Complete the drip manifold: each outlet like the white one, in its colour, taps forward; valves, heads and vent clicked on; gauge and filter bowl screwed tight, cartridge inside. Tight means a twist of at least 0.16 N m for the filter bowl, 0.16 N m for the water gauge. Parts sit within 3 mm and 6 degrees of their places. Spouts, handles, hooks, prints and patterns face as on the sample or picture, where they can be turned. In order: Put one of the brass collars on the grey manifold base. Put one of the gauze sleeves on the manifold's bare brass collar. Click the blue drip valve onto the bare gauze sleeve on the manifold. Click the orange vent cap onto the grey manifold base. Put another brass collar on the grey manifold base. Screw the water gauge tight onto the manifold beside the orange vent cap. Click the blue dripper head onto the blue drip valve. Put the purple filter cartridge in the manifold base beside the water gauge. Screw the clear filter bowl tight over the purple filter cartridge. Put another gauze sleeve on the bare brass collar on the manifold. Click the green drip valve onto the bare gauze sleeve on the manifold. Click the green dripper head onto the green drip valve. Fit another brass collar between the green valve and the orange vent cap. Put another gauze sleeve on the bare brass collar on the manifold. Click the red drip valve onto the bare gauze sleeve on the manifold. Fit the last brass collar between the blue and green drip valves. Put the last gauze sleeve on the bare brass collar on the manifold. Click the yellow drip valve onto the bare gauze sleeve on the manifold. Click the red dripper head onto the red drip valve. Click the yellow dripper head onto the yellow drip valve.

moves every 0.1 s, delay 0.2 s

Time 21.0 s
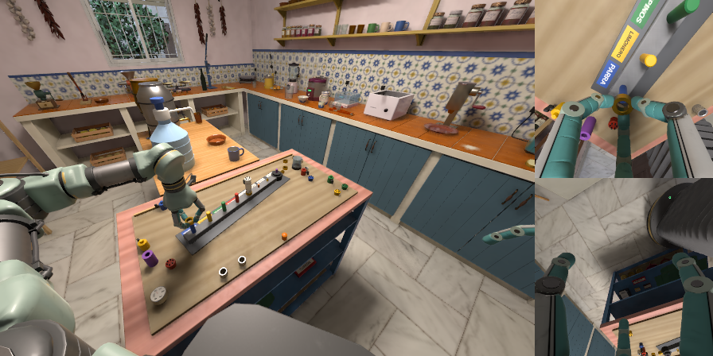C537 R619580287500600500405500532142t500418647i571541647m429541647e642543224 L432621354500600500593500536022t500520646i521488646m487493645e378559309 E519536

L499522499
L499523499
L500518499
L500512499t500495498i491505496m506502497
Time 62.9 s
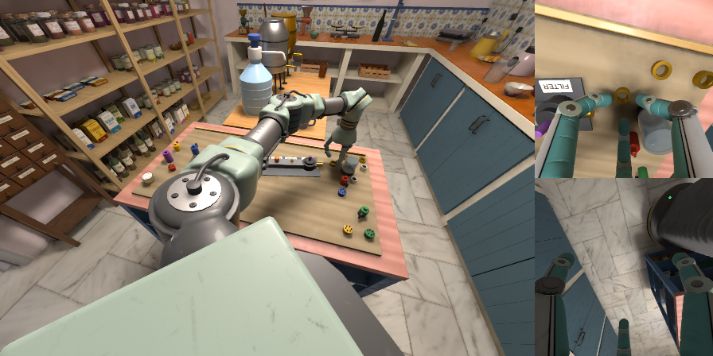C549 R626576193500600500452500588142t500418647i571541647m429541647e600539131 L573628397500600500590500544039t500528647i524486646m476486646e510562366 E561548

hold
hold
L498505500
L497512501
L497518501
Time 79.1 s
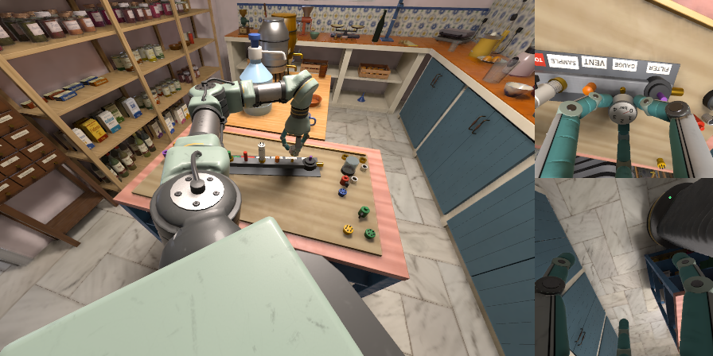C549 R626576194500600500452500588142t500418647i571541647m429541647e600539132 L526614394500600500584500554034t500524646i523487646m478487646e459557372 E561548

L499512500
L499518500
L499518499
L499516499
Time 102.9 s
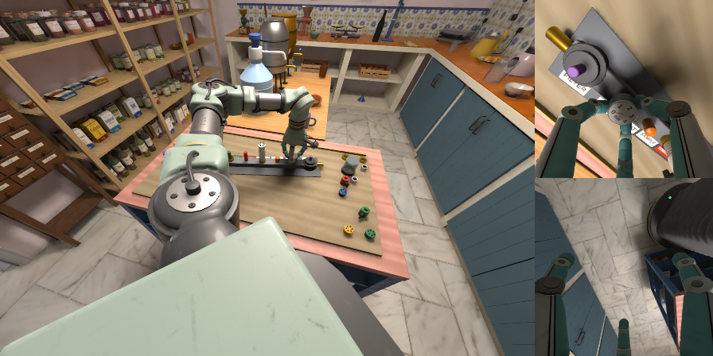C549 R626576194500600500452500588142t500418647i571541647m429541647e601539131 L526626394500600500470500405032t500525646i516479646m480492645e460556371 E561548

hold
Lt499488495i491519493m512503495
Lt500499500i500499500m494510501
L501497495t500499500i503498501m487511503
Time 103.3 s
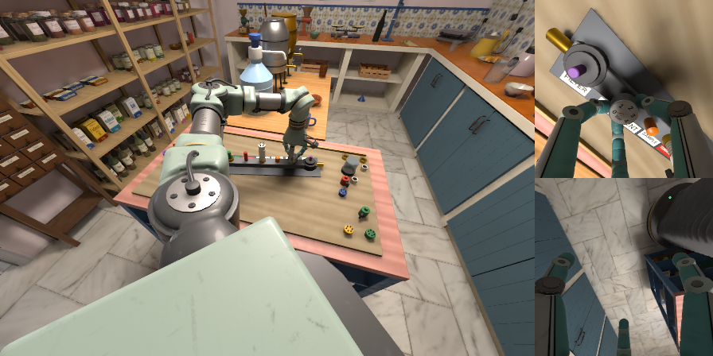C549 R626576193500600500452500588142t500418647i571541647m429541647e601539131 L526626395500600500469500405033t500527646i514481645m492479642e460556371 E561548

Lt500500499i504497500m488509502
Lt500501499i505497500m492507500
Lt500506499i509498500m492503499
Lt500506501i509502501m493501500
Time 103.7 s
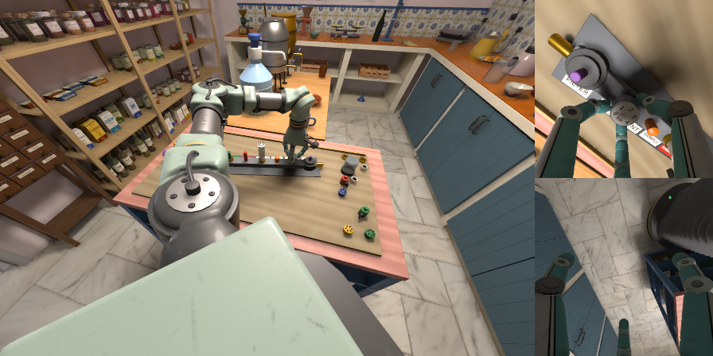C549 R626576193500600500452500588142t500418647i571541647m429541647e600539131 L526626394500600500467500406040t500528646i517478646m477485646e460556372 E561548

Lt500504501i508504501m494498500
Li505505501m497497501
L499499500i503503500m500498500
Li502502500
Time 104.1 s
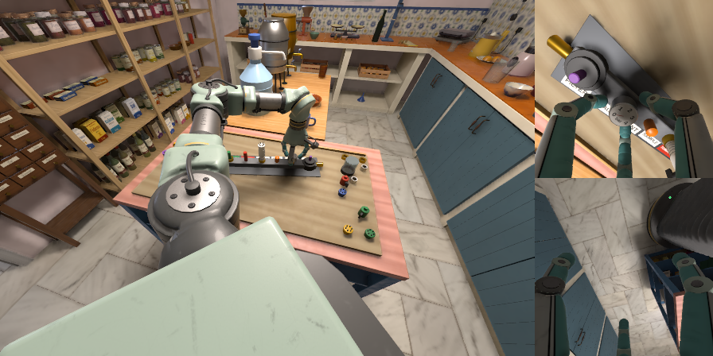C549 R626576194500600500452500588142t500418647i571541647m429541647e600539132 L526626394500600500467500406050t500534647i527481647m470485646e460556372 E561548

L499497500m501499500
L500492499t500495500i496503500m504501500
L501484498i496503500
L508476492500494500500t500495500m504502500
L520471483500483500500t500498499i498502499m502501500
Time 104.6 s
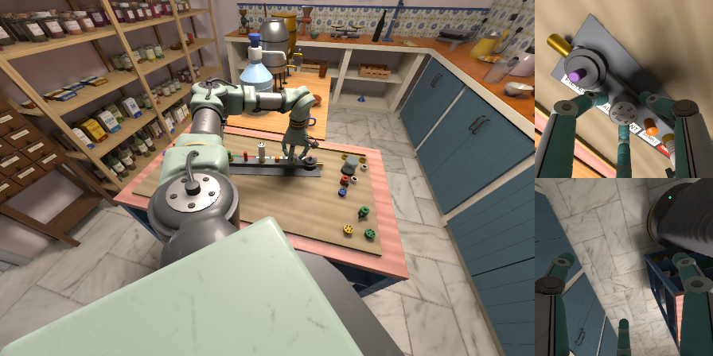C549 R626576194500600500452500588142t500418647i571541647m429541647e600539132 L526625394500600500467500406047t500531647i527484647m472484646e460556372 E561548

L533473473500471500500t500493498i492505497m508505498
L543479465500461500500t500499500i500501500m502501500
L547488461500456500500t500501501i501499501
L549495459500454500500
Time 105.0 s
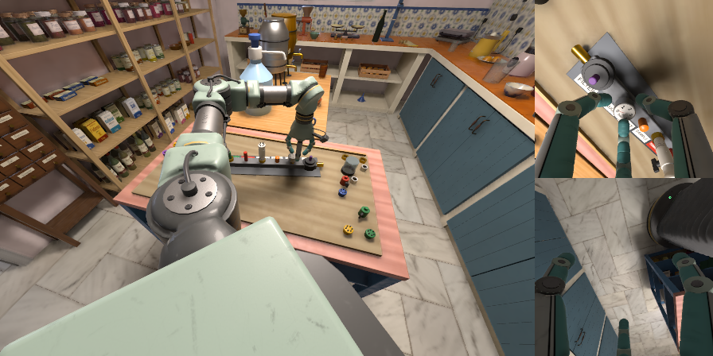C549 R626576194500600500452500588142t500418647i571541647m429541647e600539132 L534616388500600500489500401035t500525646i521488645m477487646e467554373 E561548

L549499459500453500500
L549501459500453500500
L549502459500453500500
L549505459500453500500
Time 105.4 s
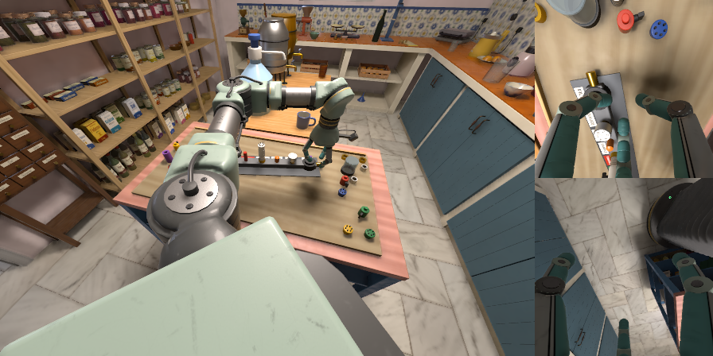C549 R626576194500600500452500588142t500418647i571541647m429541647e600539132 L551614374500600500544500410039t500528647i524486647m477486646e483556373 E561548

L544509463500457499500
L535515471500466499500
L520520480500478499500
L505523488500489500500
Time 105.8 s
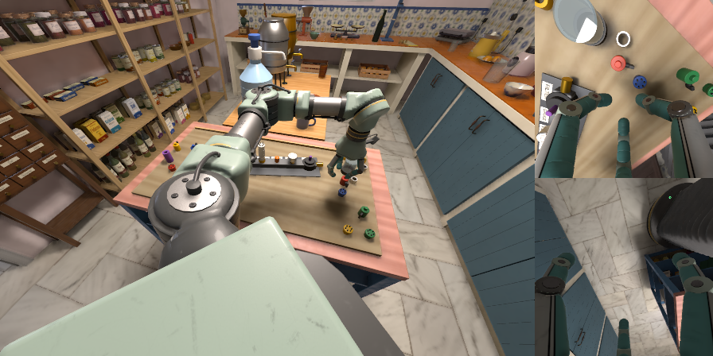C549 R626576194500600500452500588142t500418647i571541647m429541647e600539132 L568617360500600500584500446039t500528647i524486647m476486646e500562370 E561548

L496519493
hold
hold
hold
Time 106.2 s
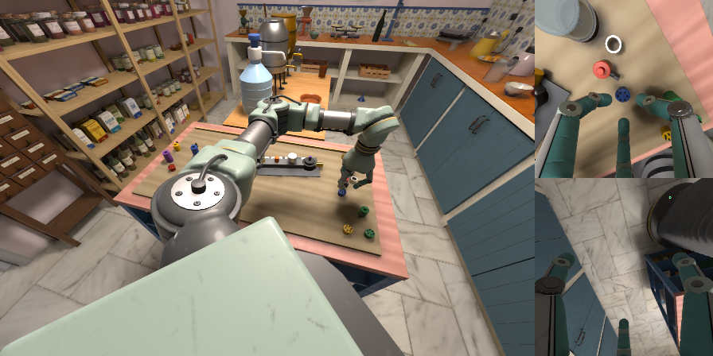C549 R626576193500600500452500588142t500418647i571541647m429541647e600539132 L571624356500600500591500459039t500528647i524486647m476486646e501567369 E561548

hold
hold
hold
L498500500
hold
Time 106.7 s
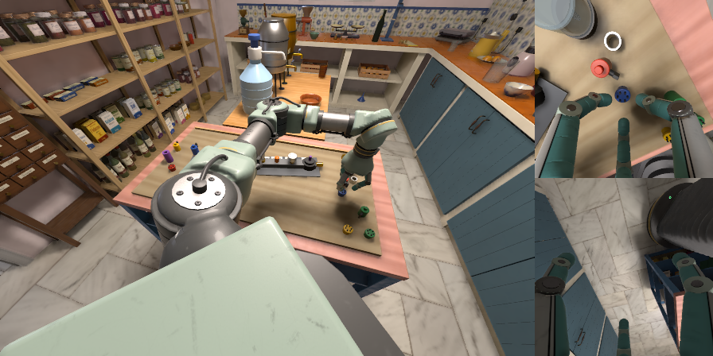C549 R626576193500600500452500588142t500418647i571541647m429541647e600539132 L571625356500600500591500459039t500528647i524486647m476486646e501567369 E561548

hold
hold
L499506501
L499513502
L498520502
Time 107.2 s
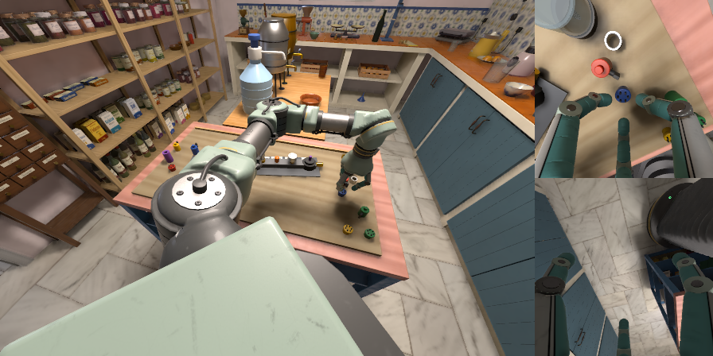C549 R626576193500600500452500588142t500418647i571541647m429541647e600539132 L571625356500600500591500459039t500528647i524486647m476486646e501567369 E561548

L499522501t500495500i496502500m503502501
L499519500t500494500i496503500
L499513499i496503500m504502500
L499506499t500494500i496503500m505503500
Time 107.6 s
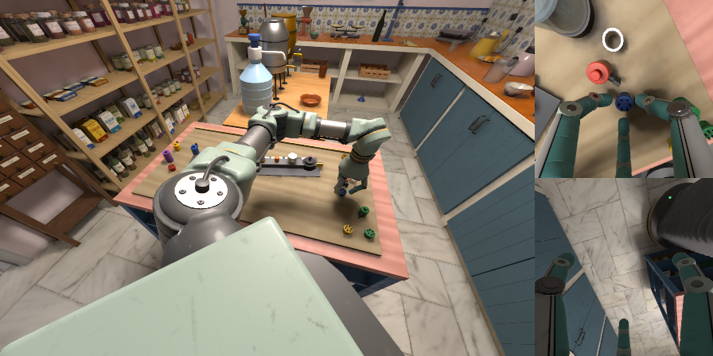C549 R626576193500600500452500588142t500418647i571541647m429541647e600539132 L570633356500600500591500458034t500524647i522487647m478487647e501571368 E561548

Lt500494500i496503500m505503500
Lt500494500i495502500m505503500
Lt500497498i496502498m504503498
Lt500493496i491505495m509506495
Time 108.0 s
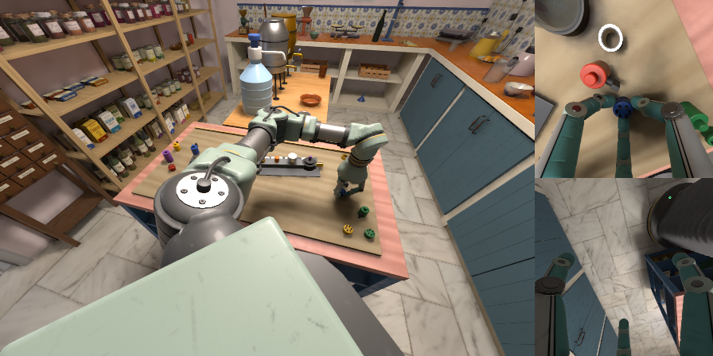C549 R626576194500600500452500588142t500418647i571541647m429541647e600539132 L571635356500600500591500459026t500520648i519489647m481489648e501572368 E561548

L498498500t500489494i486508492m514509492
L499489500
L497477501500499499500
L489464503500498499500m514508493
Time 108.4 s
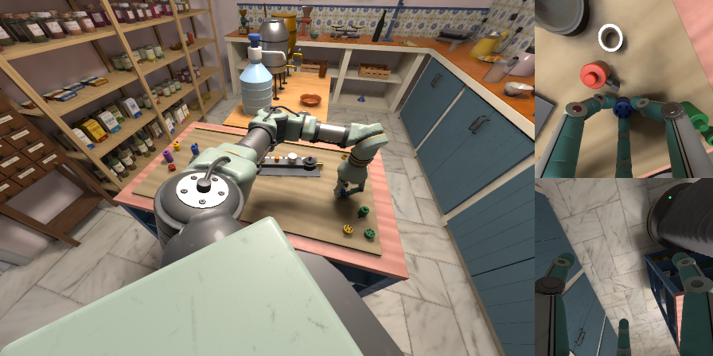C549 R626576193500600500452500588142t500418647i571541647m429541647e600539132 L570634356500600500591500459024t500519646i518490646m482489647e501572368 E561548

L477457506500496500500
L461459511500494500500
L449467515500492500500
L440477518500490500500
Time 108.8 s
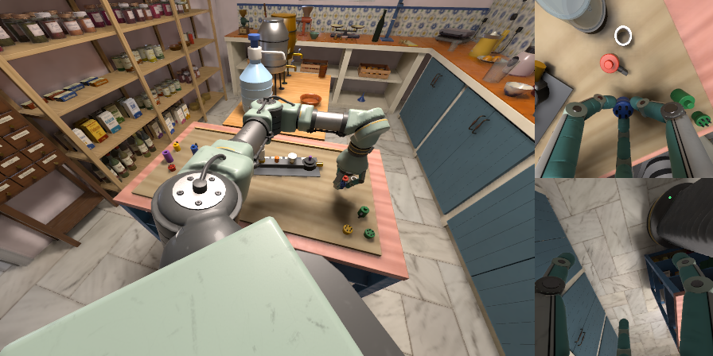C549 R626576193500600500452500588142t500418647i571541647m429541647e600539132 L564621358500600500593500462024t500519646i518490646m482489647e494564371 E561548

L437484519500489501500
L436487519499488501500
L436489519499488501500
L436489519500489500500
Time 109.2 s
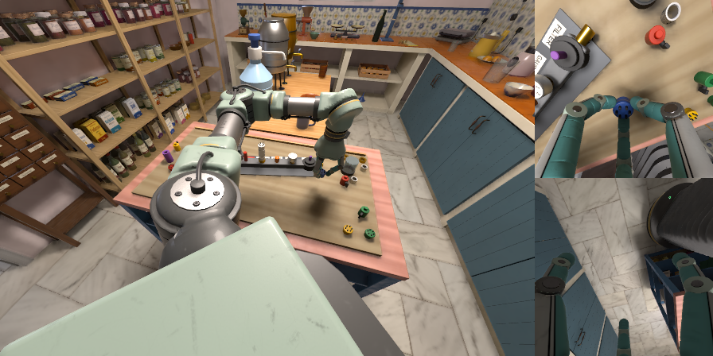C549 R626576193500600500452500588142t500418647i571541647m429541647e600539132 L543614365500600500597500474024t500519646i518490646m482489647e473560373 E561548

L436489519500489500500
L436488519500489500500
L436489519500489501500
L436489518500489501500
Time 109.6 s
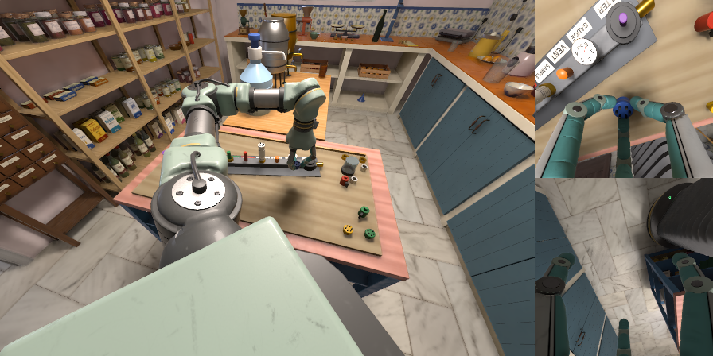C549 R626576194500600500452500588142t500418647i571541647m429541647e600539132 L521611372501600500599499488024t500519646i518490646m482489647e450555369 E561548

L436489518500489500500
L436489518500488500500
L436489519500488500500
L436489519500488501500e459490471
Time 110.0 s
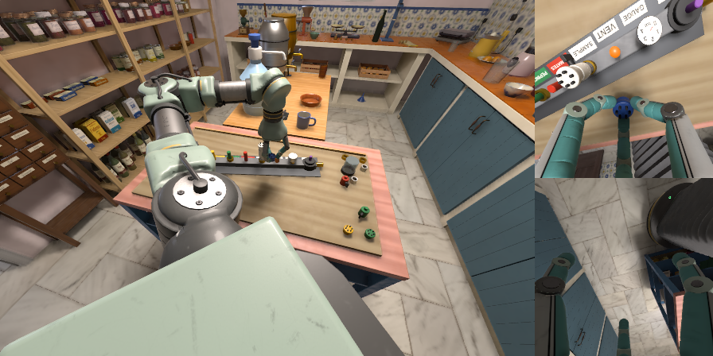C549 R626576194500600500452500588142t500418647i571541647m429541647e601539132 L498607379501600500600499502024t500519646i518490646m482489647e430549360 E561548

L436489518500489501500e462492470
L436489518500489501500e467493471
L436489519500489500500
L436488519500489500500
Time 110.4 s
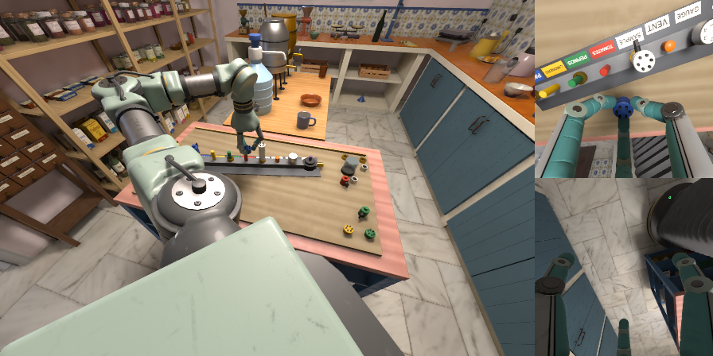C549 R626576194500600500452500588142t500418647i571541647m429541647e601539132 L476604386500600500599500516024t500519646i518490646m482489647e415546349 E561548

L436488519501489500500
L436488518501489501500
L436489518501489501500e486493482
L436489518500489500500
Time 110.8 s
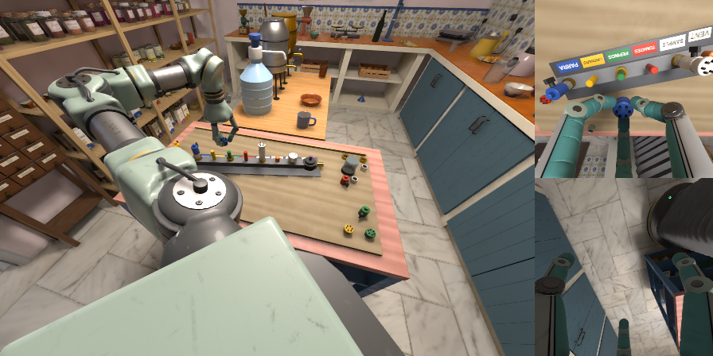C549 R627576194500600500452500588142t500418647i571541647m429541647e601539132 L453600393500600500595500530024t500519646i518490646m482489647e407541340 E561548

L438491518500489500500
L445495515500490500500
L455500512501492501500
L472508503500495501500
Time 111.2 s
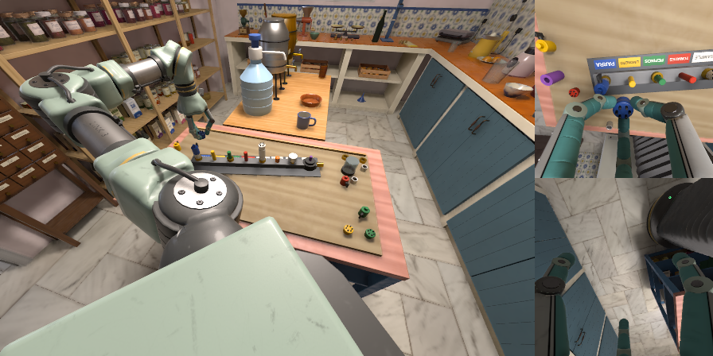C549 R627576194500600500452500588142t500418647i571541647m429541647e601539132 L431597400501600500591500542024t500519646i518490646m482489647e404539335 E561548

L487514496
L497512493
L500506495501500500500m515508492e497508498
hold
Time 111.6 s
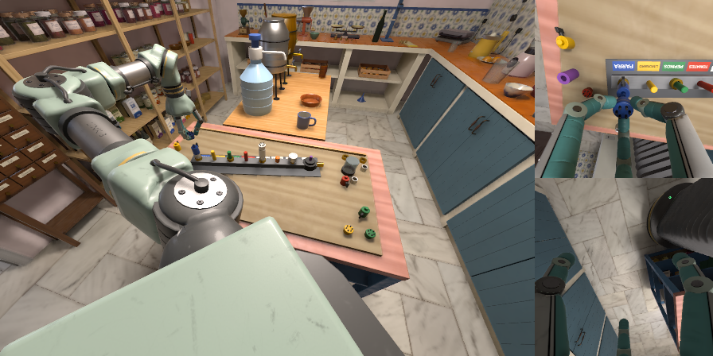C549 R627576194500600500452500588142t500418647i571541647m429541647e601539132 L424601400500600499589500546024t500519646i518490646m482489647e402540334 E561548

hold
hold
hold
hold
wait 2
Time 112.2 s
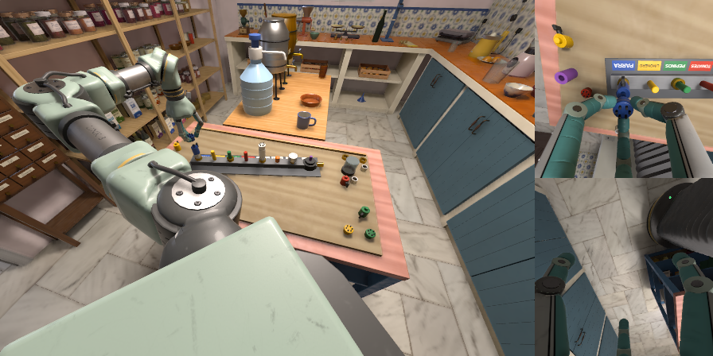C549 R627576194500600500452500588142t500418647i571541647m429541647e601539132 L425602400500600500589500546024t500519646i518490646m482489646e402542333 E561548

L500498498
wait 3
L499503498500498500500
L499508498500497500500
L499512498500497500500
L499512499
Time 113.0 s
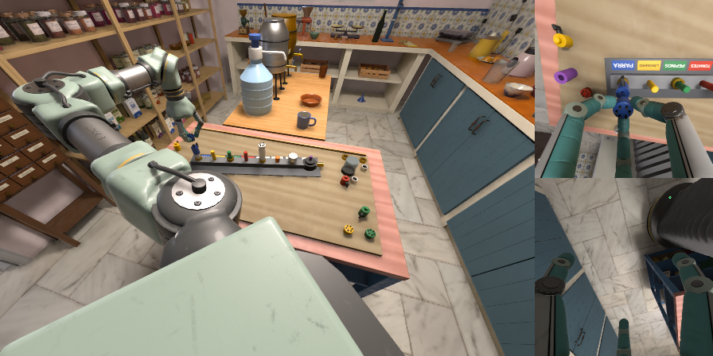C549 R627576194500600500452500588142t500418647i571541647m429541647e601539132 L424603400500600500588500547024t500519646i518490646m482489646e402542333 E561548

L499510499
L499508499
hold
hold
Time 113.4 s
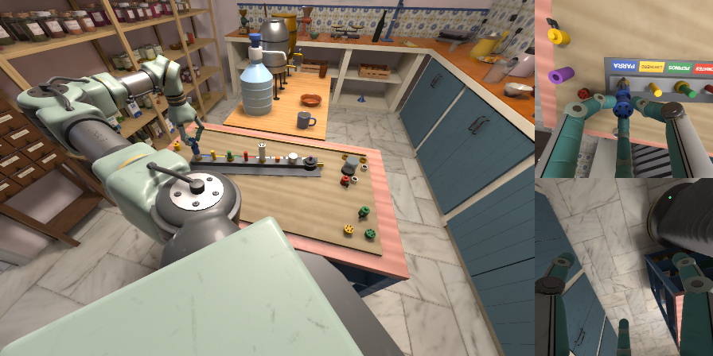C549 R627576194500600500452500588142t500418647i571541647m429541647e601539132 L424607400500600500587500549024t500519646i518490646m482489646e401544333 E561548

L500499499
hold
Li487506494m514509492
Lt500486493i482508491m518512489
Lt500476486i470515480m530518478
L500501499t500467477i461521466m539523464
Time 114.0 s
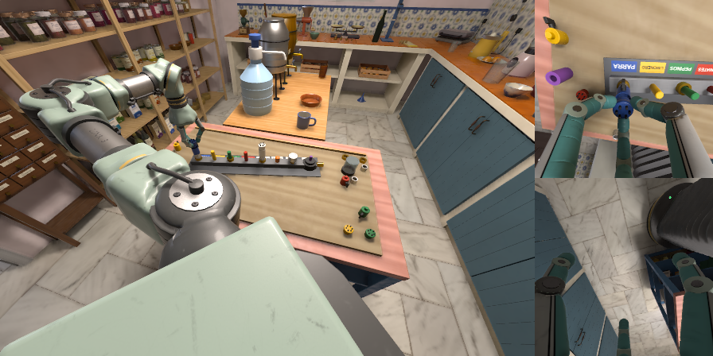C549 R627576194500600500452500588142t500418647i571541647m429541647e601539132 L424608400500600500587500549024t500519646i518490646m482489646e401545333 E561548

L500503499i461522466
L500506499i461522466m540524463
L499509499t500469479
L499513499t500469480
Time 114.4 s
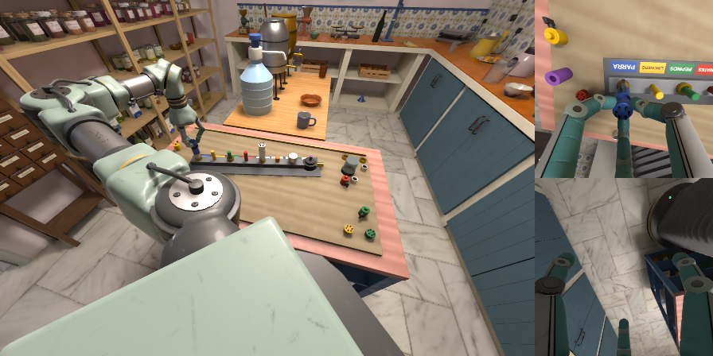C549 R627576194500600500452500588142t500418647i571541647m429541647e601539132 L424609400500600500587500549022t500517645i517490645m483489646e401545333 E561548

L499516499
L499518500t500468479m539524465
L499513499
L499511499
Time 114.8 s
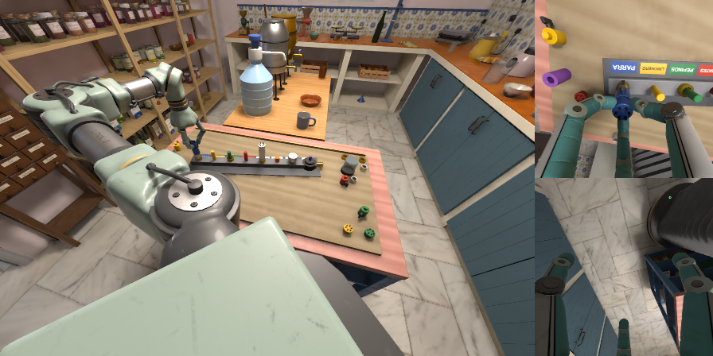C549 R627576194500600500452500588142t500418647i571541647m429541647e601539133 L424611400500600501587500549022t500517645i517490645m483489645e401546334 E561548

L498506499
L498501499e500503501
L498497499
L499494499
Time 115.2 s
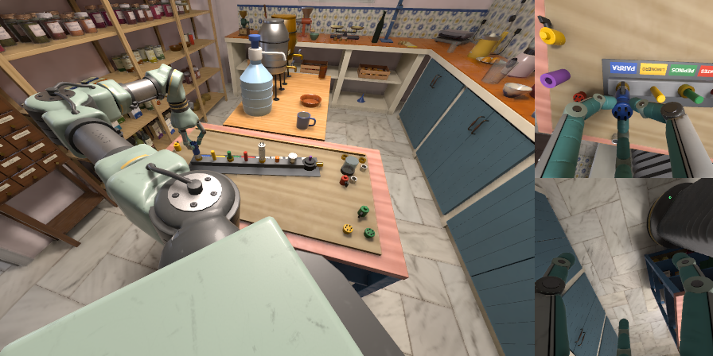C549 R627576194500600500452500588142t500418647i571541647m429541647e601539133 L424611401500600501587500549022t500517645i517490645m483489645e401546335 E561548

hold
hold
hold
Lt500475485i469518477m532519476
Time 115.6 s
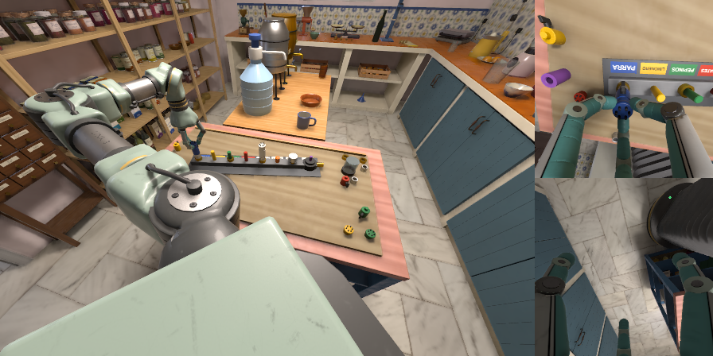C549 R627576194500600500452500588142t500418647i571541647m429541647e601539132 L425611399500600500587500549022t500517645i517490645m483489646e402546333 E561548

L499495498t500491496i488507494m512507494
L499494498t500501500i500499500m499500500
Lt500502500i501499500m498499500
Lt500502500i502498500m498499500
Lt500503499i503498499m497498499
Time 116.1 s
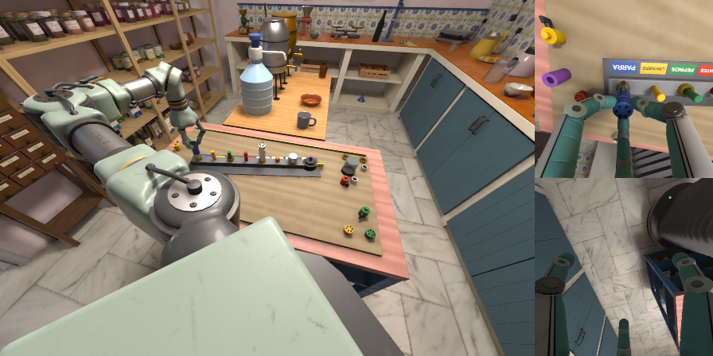C549 R627576194500600500452500588142t500418647i571541647m429541647e601539132 L424610399500600500587500549027t500520646i519489646m481488646e401546333 E561548

Lt500507500i505497500m496498500
Lt500507500m496498500
Lt500505501
hold
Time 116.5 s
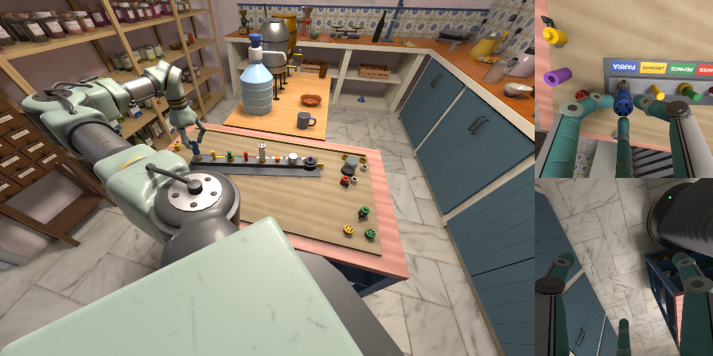C549 R627576194500600500452500588142t500418647i571541647m429541647e601539132 L424610400500600500587500549037t500526646i523487646m477486646e401546333 E561548

hold
L500498499
L500496499
L498488500
L493480500500499500500
L477477503500495500500
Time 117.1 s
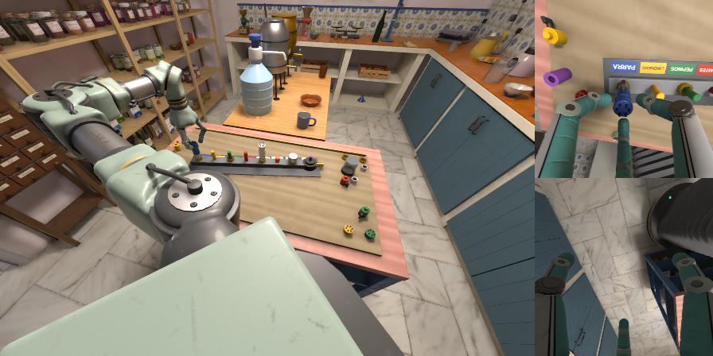C549 R627576194500600500452500588142t500418647i571541647m429541647e601539132 L424609400500600500587500549040t500528646i524486646m476486646e401545333 E561548

L461480506500491500500
L446491510500487500500
L439503512500486500500e504504506
L437515512500485500500e506514510
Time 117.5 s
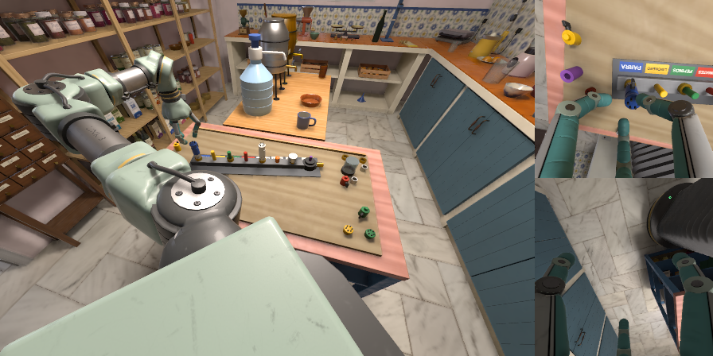C549 R627576194500600500452500588142t500418647i571541647m429541647e601539132 L415602402500600500584500555040t500528646i524486646m476486646e401541333 E561548

L439522511500486500500
L450526509501488500500
L464528506501491501500
L481526499
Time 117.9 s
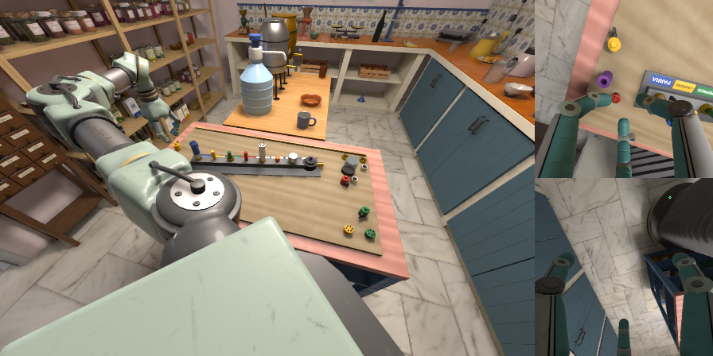C549 R627576194500600500452500588142t500418647i571541647m429541647e601539132 L394608406501600499573500569040t500528646i524486646m476486646e405546338 E561548

L493523494
L499514493
L501506495500500500500
hold
